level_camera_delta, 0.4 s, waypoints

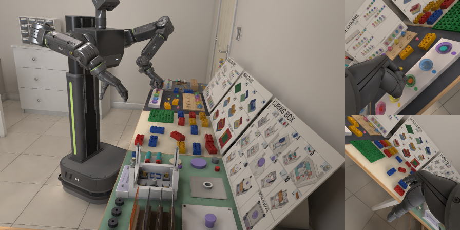R -219 348 1033, 0 100 0, 100 0 6, 81, tips 13 -10 103, 18 89 104, 3 90 105, -11 90 102, -24 88 86. L -63 464 1567, 0 100 -1, -99 0 14, 0, tips 18 -37 67, 14 -40 105, 5 -36 63, -9 -34 56, -18 -32 50. Base. Camera 515, 3 36 93, 100 -8 0

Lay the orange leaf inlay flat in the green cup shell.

R500500500t500500500 L499478500500500500500t500500500i500500500m500500500r500500500l500500500 B500500500
